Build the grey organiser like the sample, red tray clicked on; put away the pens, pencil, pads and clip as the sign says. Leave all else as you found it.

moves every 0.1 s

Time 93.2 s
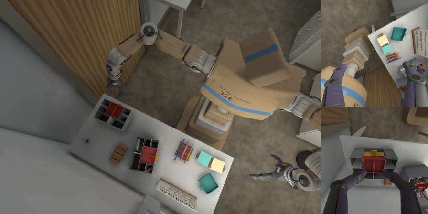C572 R429775362488593466592497460036t500473646i500526646e485698414 L621732253480596520421497439126t500575646i500426647e682671266

hold
hold
hold
B500500504
B501500514
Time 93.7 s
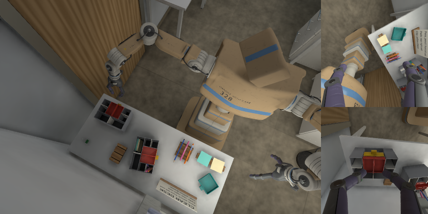C572 R430775361488593466592497460036t500473646i500526646e485698413 L621732253480596520421497438126t500575646i500426647e683671266

B503499528
B505499540
B505499551
B506498561
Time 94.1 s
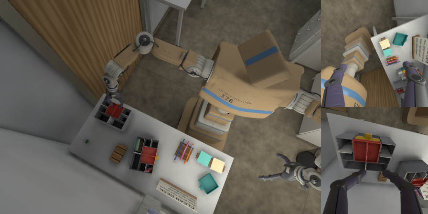C572 R430775339492593465596497471036t500473646i500526646e478698397 L632732253478596518429497430126t500575646i500426647e692671273

B507498569
B508498574
B508498576
B508498576
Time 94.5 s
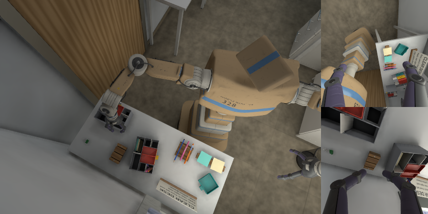C572 R436775297500593464600497492036t500473646i500526646e471698365 L652732257475596513445497416126t500575646i500426647e706671289

B508498576
B507498569
B506499564
B505499554
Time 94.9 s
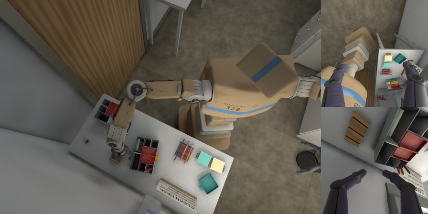C572 R451775259507593465599497513036t500473646i500526646e472698332 L671732264473596507464497407126t500575646i500426647e717671307

B505499543
B503499530
B502500516
hold
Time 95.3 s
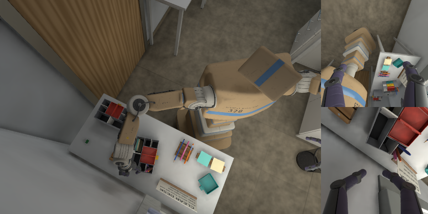C572 R460775243510593466598497522036t500473646i500526646e474698317 L679732268472596505473497404126t500575646i500426647e721671316

hold
hold
R512497500497500500500t500497500i500503500 B500500500
R526495497494500501500
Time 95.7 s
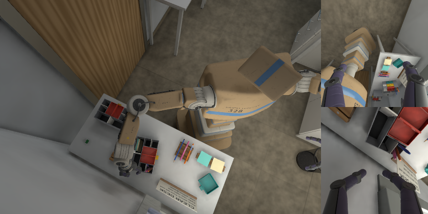C572 R461775242510593466598497522036t500473646i500526646e474699319 L679732269472596505473497404126t500575646i500426647e721671316

R540494494490500501500
R550495492489499501500
R557497491490496501500
R560500489493491502500
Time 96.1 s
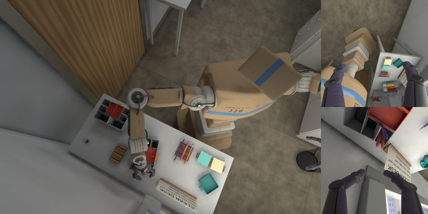C572 R482773238510587452597503524042t500470646i500529647e472700325 L679732269472596505473497404126t500575646i500426647e721671316

R560504488496481505500
R559507487498473510500
R556509488500469512500e507568453
R556511489501467512500e518567447
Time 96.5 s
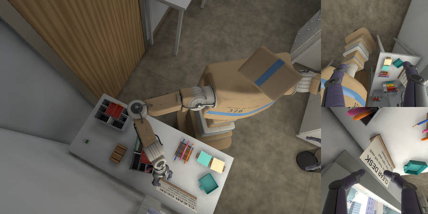C572 R504776233515587452585514551042t500470646i500529647e473717313 L679732269472596505473497404126t500575646i500426647e721671316

R557512488502465511500e526541445
R557514488503465511500e528513448
R556516488503464511500e530500451
R552518489503465510500e535497452
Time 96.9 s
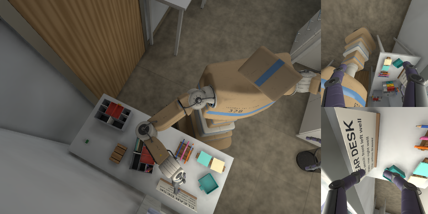C572 R528783228522591465546522586042t500470646i500529647e485727291 L679732269472596505473497404126t500575646i500426647e721671316

R549520489505466509500e540495454
R546521490506466508500e545491456
R545523490507465508500e553487457
R541524492508467507500e560486461
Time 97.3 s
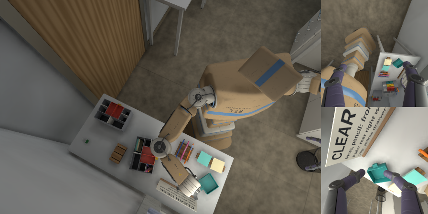C572 R549793223523596485494517598042t500470646i500529647e504723272 L679732269472596505473497404126t500575646i500426647e721671316

R535528493510469507500e571487467
R528529494510473506500e579491473
R516525495505483504500e558500485
R506519497501493502500
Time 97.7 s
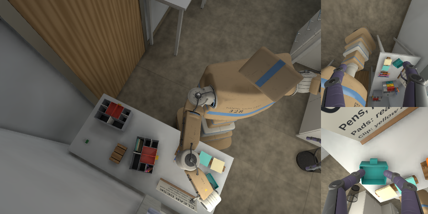C572 R564806220516598508451501587042t500470646i500529647e531720261 L680732268472596505473497404126t500575646i500426647e721671316

R499512502
hold
hold
R500499502
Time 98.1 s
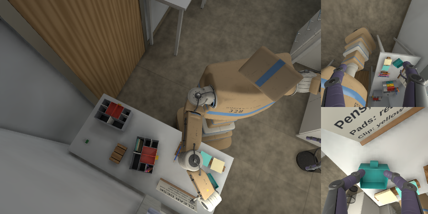C572 R563809220515599508450500586042t500470646i500529647e533722261 L679732269472596505473497404126t500575646i500426647e721671316

hold
R500500502
R501505502
R503511502500499500500
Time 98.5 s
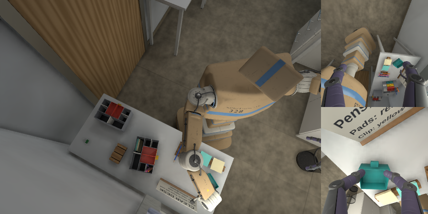C572 R564810219515599508450500586042t500470646i500529647e534722261 L679732269472596505473497404126t500575646i500426647e721671316

R503516502
R502520502
R500521502
R499518502
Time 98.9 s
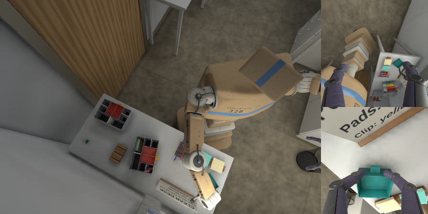C572 R565819219515599509449500586042t500470646i500529647e539728261 L679732269472596505473497404126t500575646i500426647e721671316

R499509502
hold
hold
hold
R500499503
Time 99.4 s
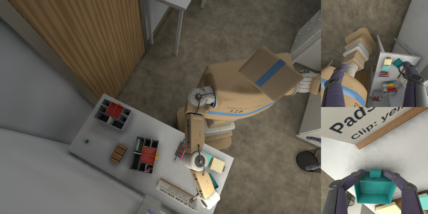C572 R565822219515599509449500586042t500470646i500529647e540730261 L679732269472596505473497404126t500575646i500426647e721671316

Rt500504500i500495500
hold
Rt500504500i500495500
Rt500504500i500495500
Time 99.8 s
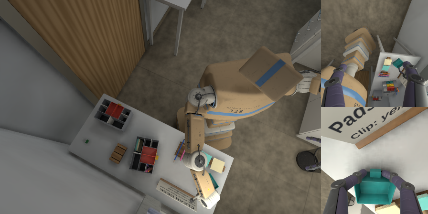C572 R565822219515599509449500586032t500475646i500524646e540730261 L679732269472596505473497404126t500575646i500426647e721671316

Rt500504500i500495500
Rt500504500i500495500
Rt500504500i500495500
Rt500504500i500495500
Rt500507498i500488496
Rt500524489i500465481
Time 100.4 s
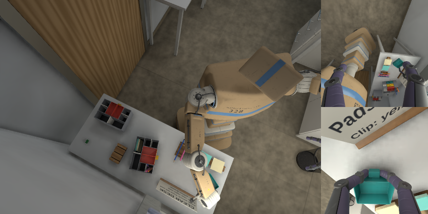C572 R565822219515599509449500586023t500480646i500519647e540730261 L679732269472596505473497404126t500575646i500426647e721671316

Rt500538476i500449460
Rt500541472i500446453
Rt500541472i500446453
Rt500540473
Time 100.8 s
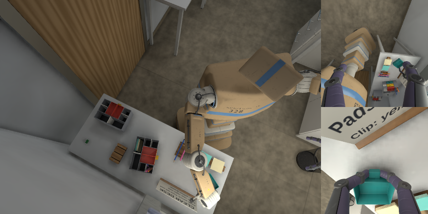C572 R565822219515599509449500586018t500482644i500517646e540730261 L679732269472596505473497404126t500575646i500426647e721671316

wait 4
R499498503
hold
hold
R499498502
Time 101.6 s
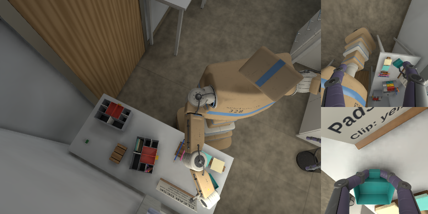C572 R564822219515599509449500586018t500482644i500517646e540730261 L679732269472596505473497404126t500575646i500426647e721671316

hold
R500496503
R500487504
R501478507
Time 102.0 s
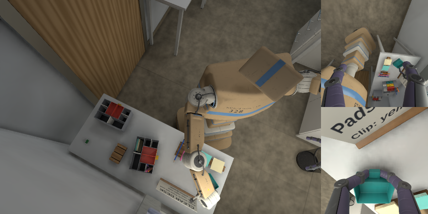C572 R564820219515599509449500586018t500482644i500517646e538728261 L679732269472596505473497404126t500575646i500426647e721671316

R507471518
R514468529e471479503
R516471535e476481503
R516476535e485482503
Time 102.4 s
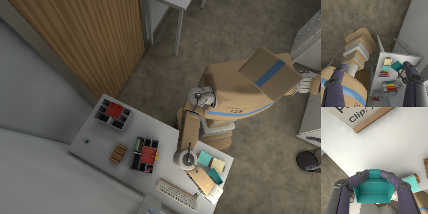C572 R569808229514599508449501586018t500482644i500517646e526720262 L679732269472596505473497404126t500575646i500426647e721671316

R514482528e493486502
R509488520e498490500
R504494511e501495499
R501497505
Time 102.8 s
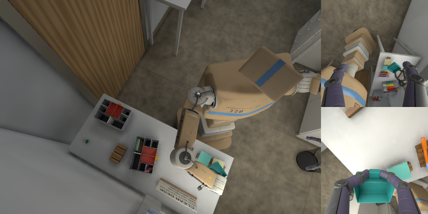C572 R573803237514599508449501586018t500482644i500517646e523716263 L679732269472596505473497404126t500575646i500426647e721671316

hold
hold
hold
hold
R501499500
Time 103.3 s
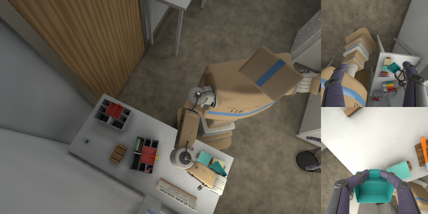C572 R573803238515599509449500586018t500482644i500517646e523716263 L679732269472596505473497404126t500575646i500426647e721671316

hold
hold
hold
B499500497
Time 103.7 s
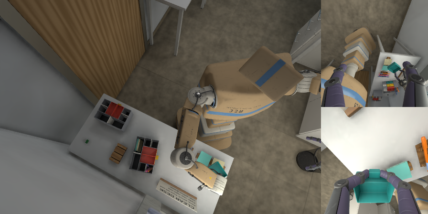C572 R574803237515599509449500586018t500482644i500517646e524716263 L679732269472596505473497404126t500575646i500426647e721671316

B495499488
B490497476
B485496463
B480496451
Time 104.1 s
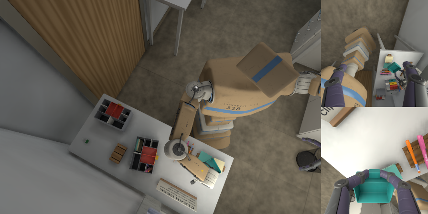C572 R562803245515599507456500590018t500482644i500517646e516716273 L670732268472596507465497406126t500575646i500426647e717671312

B475495441
Rt500539474i500445452 B472495432
B470494426
B469494425
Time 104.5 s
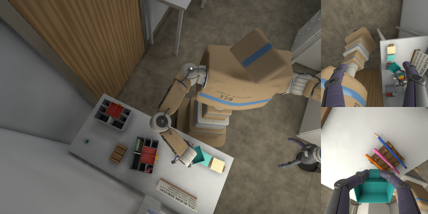C572 R538803269517599504476500597018t500482644i500517646e499716303 L648732269474596512447497415126t500575646i500426647e704671304

B468494423
B469494424
B470494428
B473495436
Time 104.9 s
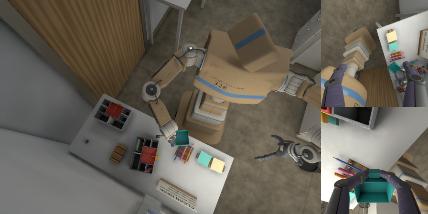C572 R520803296517599501495500600018t500482644i500517646e487716342 L628732275477596517431497427126t500575646i500426647e687671297

B477496445
B482496455
B487497467
B492498480
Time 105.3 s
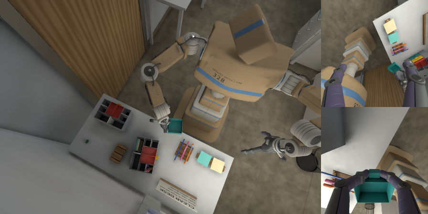C572 R510803318517599498509500600018t500482644i500517646e485716367 L613732282480596520421497438126t500575646i500426647e675671295

hold
hold
hold
hold
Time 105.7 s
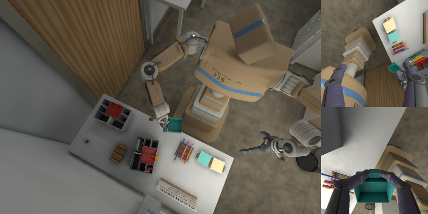C572 R509803319517599498510500599018t500482644i500517646e485716369 L613732281480596520421497439126t500575646i500426647e674671295

hold
hold
hold
hold
R496499511500506500500
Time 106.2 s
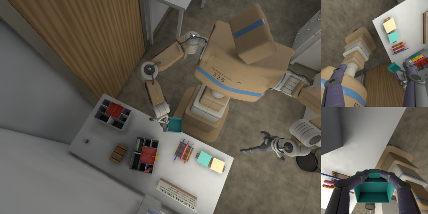C572 R509803319517599498510500599018t500482644i500517646e484716369 L613732282480596520421497439126t500575646i500426647e675671295

R490501524500512501500
R482502537500518501500
R477503546501524501500
R473504551501528501500
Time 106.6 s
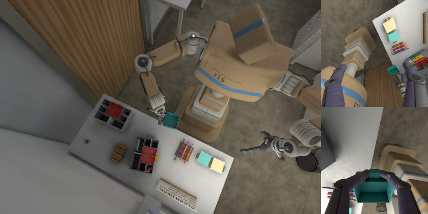C572 R502805332514599494535500594018t500482644i500517646e475717384 L613732282480596520421497439126t500575646i500426647e675671295

R471504552501529501500
R470504551501529500500
R467504551501530500500
R466504548501529501500
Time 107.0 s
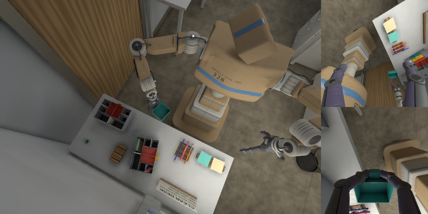C572 R489807354510599490572500570018t500482644i500517646e469719410 L613732282480596520421497439126t500575646i500426647e675671295

R465504546501529501500
R462504546501531500500
R460505543500531500500
R457505539500532501500
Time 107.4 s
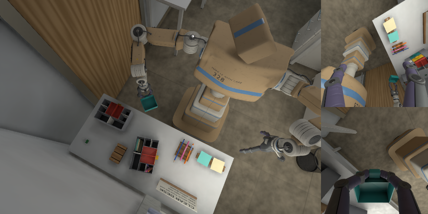C572 R472810373505599487595500531018t500482644i500517646e471719432 L613732282480596520421497439126t500575646i500426647e675671295

R455505534500532501500
R451506527500534501500
R450507517500535500500
R454507503501530500500
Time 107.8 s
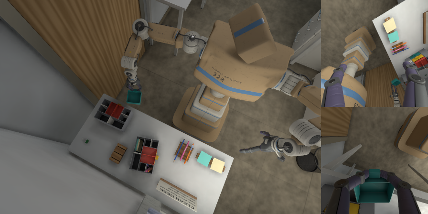C572 R451813385498599487598499482018t500482644i500517646e473719438 L613732282480596520421497439126t500575646i500426647e675671295

R461507492501525501500
R475506485502515501500e491503466
R489504485503505500500
R496500489
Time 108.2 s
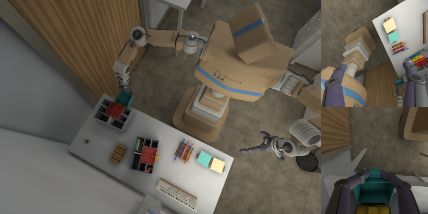C572 R438816380496599490591500459018t500482644i500517646e470721426 L613732282480596520421497439126t500575646i500426647e675671295

hold
hold
hold
hold
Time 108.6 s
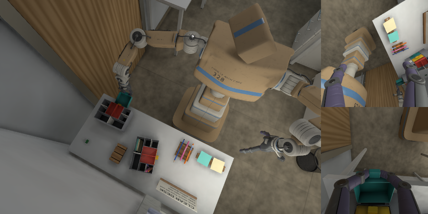C572 R438817380496599491591500459018t500482644i500517646e470721425 L613732282480596520421497439126t500575646i500426647e675671295

hold
R502498499
hold
hold
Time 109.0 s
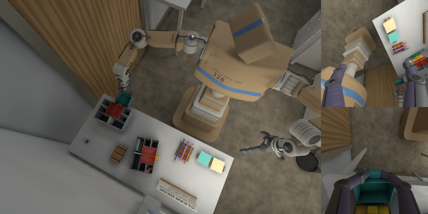C572 R438817379496599491591500459018t500482644i500517646e470721424 L613732282480596520421497439126t500575646i500426647e675671295

hold
R501501499499501500500
R500504497499502499500
R500503497
R500500497
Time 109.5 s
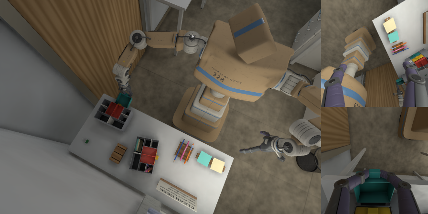C572 R438818378497599490591499458018t500482644i500517646e469722423 L613732282480596520421497439126t500575646i500426647e675671295

R499498496
R499497495
R500496496
R500494498t500539475i500445451
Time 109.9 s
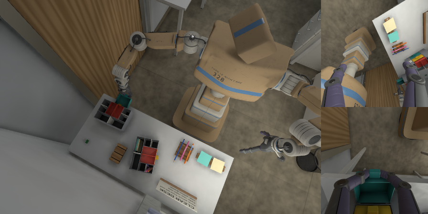C572 R437818376497599490591499458018t500482644i500517646e469722421 L613732282480596520421497439126t500575646i500426647e675671295

hold
R501497500
R500500498497500501500
R500502496496500502500
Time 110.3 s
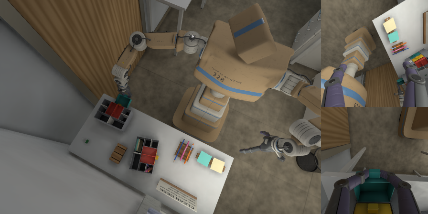C572 R437817376497599490591499458018t500482644i500517646e469722421 L613732282480596520421497439126t500575646i500426647e675671295

R500501498497500502500
R501499499
hold
hold
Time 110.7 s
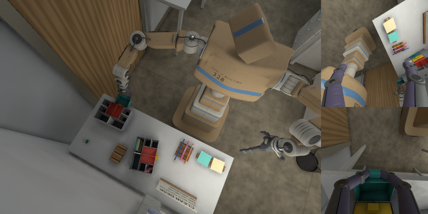C572 R436819374495599486591499458018t500482644i500517646e469722422 L613732282480596520421497439126t500575646i500426647e675671295

R498502494496500502500
R495506486492500503500
R491505477
R487500470497500501500
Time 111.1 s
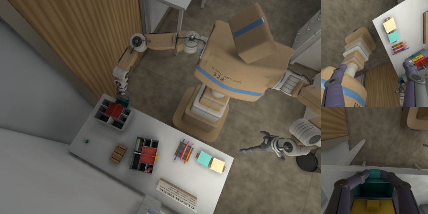C572 R433821367493598479591498458018t500482644i500517646e469724419 L613732282480596520421497439126t500575646i500426647e675671295

R487498468
R489498472
R492498480
R495497488
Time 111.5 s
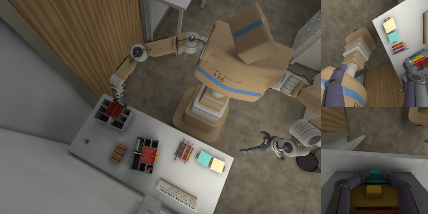C572 R428821356493597479591498458018t500482644i500517646e470727405 L613732282480596520421497439126t500575646i500426647e675671295

R499497494
hold
R501497500500500501500
hold
Rt500531483i500453466
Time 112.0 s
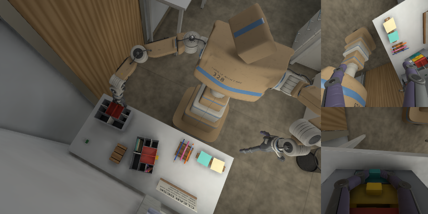C572 R427821355492597479591499458018t500482644i500517646e471727403 L613732282480596520421497439126t500575646i500426647e675671295

Rt500511496i500481493
R502498500t500499500i500501500
Rt500497500i500503500
Rt500496500i500504500
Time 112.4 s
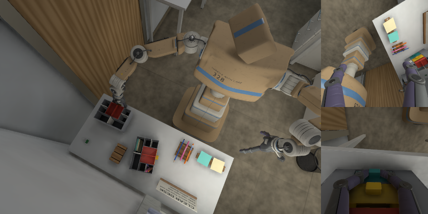C572 R427821355492597479591499458024t500479645i500520646e471727403 L613732282480596520421497439126t500575646i500426647e675671295

Rt500494500i500507500
Rt500495501
Rt500498501i500504500
Rt500499501i500501500
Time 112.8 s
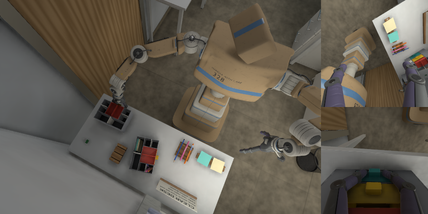C572 R427821355492597479591499458036t500473646i500526646e470727403 L613732282480596520421497439126t500575646i500426647e675671295

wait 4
R502498501
R502498502
hold
hold
hold
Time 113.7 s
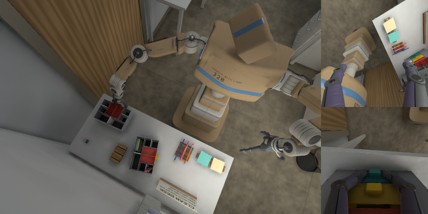C572 R428821356492597479591499458036t500473646i500526646e470727404 L613732282480596520421497439126t500575646i500426647e675671295

R505488508t500498500i500502500
R509476516
R511465520502500500500
R510461518504499499500
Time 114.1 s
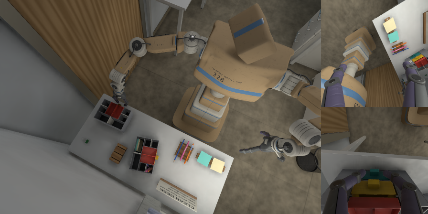C572 R430813361491598480591499458040t500472646i500528647e469722413 L613732282480596520421497439126t500575646i500426647e675671295

R505477506504499499500
R500496495503499499500
R499503493
hold
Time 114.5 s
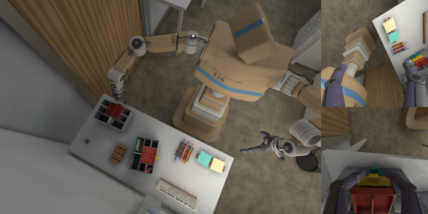C572 R430808361493598484591500459040t500471646i500528647e469720411 L613732282480596520421497439126t500575646i500426647e675671295

hold
R502498502
R501499500
R499502494
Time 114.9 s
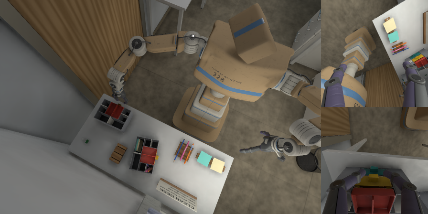C572 R430808361493598484591500459040t500471646i500528647e469720411 L613732282480596520421497439126t500575646i500426647e675671295

R497504489
R496503487
R496501489
R498499494500500501500
